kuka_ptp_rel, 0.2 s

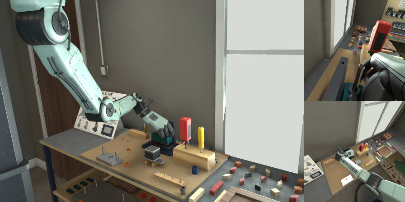R joints -26 30 57 -44 -89 129, 701 124 94, 40 -3 -91, -5 -100 1, 17, tips 23 31 128, 24 80 130, 8 55 76, -13 52 67. Torso joints 764. Base. Camera -233 -786 641, 66 71 -26, 72 -69 -6

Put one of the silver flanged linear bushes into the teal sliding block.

PTP_REL {A1 -0.01, A2 -0.35, A3 1.40, A4 0.01, A5 -0.75, A6 -0.70}
GRIP(18.8)
